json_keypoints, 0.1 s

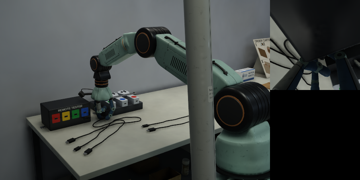R 644 51 16, 0 0 -100, 57 -82 0, 31, tips 0 28 103, 19 11 147, -18 11 146. Base. Camera -467 661 525, 78 -56 -29, -58 -82 1
{"arm": {"points": [644.5, 50.8, 135.8, 629.6, 72.3, 15.8, 658.8, 29.9, 15.7], "thumb": [0.0, 28.2, 102.9], "index": [19.0, 11.5, 146.8], "middle": [-17.9, 10.6, 146.5]}, "base": [0.0, 0.0, 0.000]}

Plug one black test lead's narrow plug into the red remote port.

{"arm": {"points": [644.5, 50.8, 135.8, 630.7, 70.8, 15.8, 657.8, 31.3, 15.7], "thumb": [0.0, 28.3, 102.6], "index": [13.9, 8.4, 146.4], "middle": [-13.7, 8.2, 146.5]}, "base": [-0.1, -0.1, 0.000]}
